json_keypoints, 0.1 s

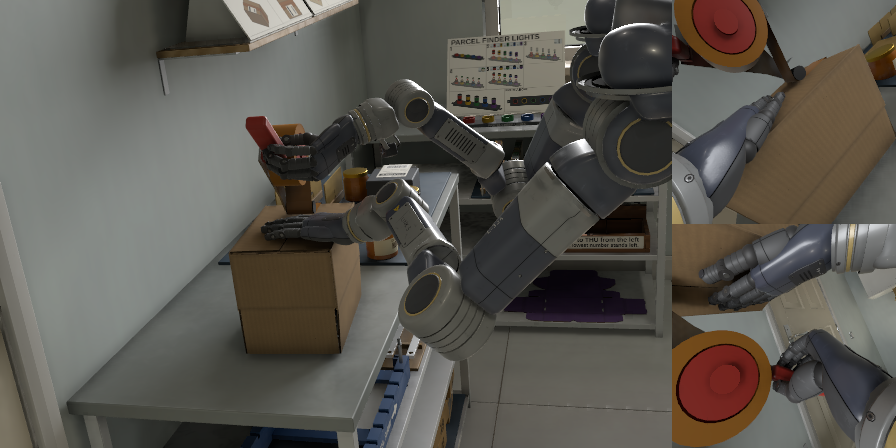R 616 -82 343, 99 -1 13, 9 77 -63, 17, tips 13 27 125, 20 57 124, 4 61 125, -13 63 122, -28 63 110. L 577 -107 135, 42 -17 -89, -83 32 -46, 30, tips 56 -104 74, 27 -144 96, 4 -155 101, -18 -147 95, -40 -123 85. Base. Camera 168 1149 668, 26 -91 -33, -96 -24 -11
{"right": {"points": [497.2, -81.3, 327.1, 614.4, -96.7, 354.6, 617.8, -68.1, 331.5], "thumb": [12.5, 26.8, 124.9], "index": [20.5, 56.7, 123.8], "middle": [4.4, 60.6, 125.0], "ring": [-13.0, 63.2, 121.9], "little": [-28.3, 63.5, 109.6]}, "left": {"points": [526.3, -85.9, 241.4, 556.2, -98.6, 123.2, 597.9, -114.8, 146.2], "thumb": [55.9, -103.9, 74.4], "index": [26.6, -143.9, 96.5], "middle": [4.2, -154.5, 100.8], "ring": [-17.8, -147.2, 95.0], "little": [-40.1, -122.8, 85.0]}, "base": [0.0, 0.0, 0.000]}

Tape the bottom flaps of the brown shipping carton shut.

{"right": {"points": [498.4, -81.4, 323.4, 616.6, -91.6, 344.4, 618.4, -74.6, 331.5], "thumb": [30.3, 72.5, 101.1], "index": [19.8, 48.3, 120.5], "middle": [4.4, 56.2, 123.6], "ring": [-11.9, 56.2, 119.7], "little": [-34.0, 58.6, 108.9]}, "left": {"points": [529.0, -85.7, 240.6, 557.6, -96.5, 121.9, 599.2, -112.8, 143.8], "thumb": [55.9, -102.9, 76.3], "index": [26.9, -141.4, 99.4], "middle": [4.1, -152.5, 102.8], "ring": [-17.8, -147.2, 95.3], "little": [-40.0, -122.2, 85.7]}, "base": [-0.1, 0.1, 0.000]}
